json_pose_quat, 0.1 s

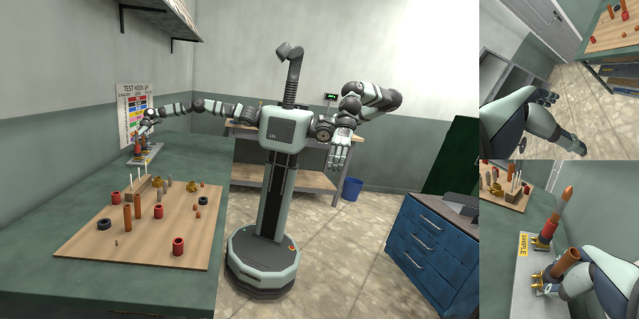R 407 -680 62, 5 32 -95, 99 -16 -1, 33, tips 13 16 105, 20 62 105, 5 62 105, -8 34 55. L 504 265 243, 0 0 -100, -100 0 0, 81, tips 13 10 103, 18 -89 104, 3 -89 105, -11 -90 102. Base. Camera 1244 234 455, -87 -35 -34, -41 91 11
{"right": {"position": [0.407, -0.680, 0.062], "rotation": [0.108, -0.752, -0.638, -0.123], "gripper": 0.033, "thumb": [0.013, 0.016, 0.105], "index": [0.020, 0.062, 0.105], "middle": [0.005, 0.062, 0.105], "ring": [-0.008, 0.034, 0.055]}, "left": {"position": [0.504, 0.265, 0.243], "rotation": [0.000, 0.707, -0.707, -0.001], "gripper": 0.081, "thumb": [0.013, 0.010, 0.103], "index": [0.018, -0.089, 0.104], "middle": [0.003, -0.089, 0.105], "ring": [-0.011, -0.090, 0.102]}, "base": [0.000, 0.000, 0.000]}

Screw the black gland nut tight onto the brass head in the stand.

{"right": {"position": [0.407, -0.680, 0.063], "rotation": [0.109, -0.752, -0.638, -0.126], "gripper": 0.030, "index": [0.020, 0.058, 0.105], "middle": [0.005, 0.059, 0.105]}, "left": {"position": [0.504, 0.265, 0.242], "rotation": [0.001, 0.707, -0.707, 0.000]}}
